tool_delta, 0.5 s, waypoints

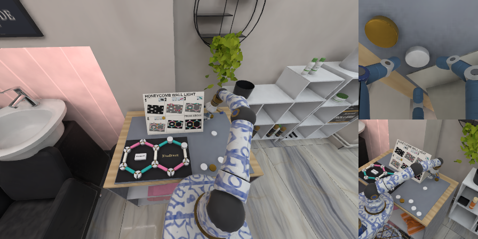R 207 699 697, -31 94 15, -80 -17 -58, 62, tips 0 -39 147, 34 19 147, -34 19 146. Base. Head -4 47. Camera 748, 0 73 68, 100 0 0

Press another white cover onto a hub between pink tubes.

R494501511500500500501t500500500i500501500m500500501 B500499500 E499500
